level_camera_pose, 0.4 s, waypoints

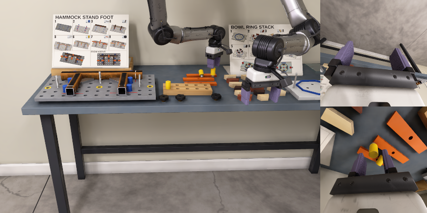R 292 507 1574, 0 100 0, -67 0 -74, 43. L 334 414 918, 0 100 0, -98 0 -20, 94. Base. Camera 593, 0 44 90, 100 0 0
R573627644500600500433500426043 L584603480500600500402500480094 B500500500

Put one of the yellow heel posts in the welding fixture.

R573634643
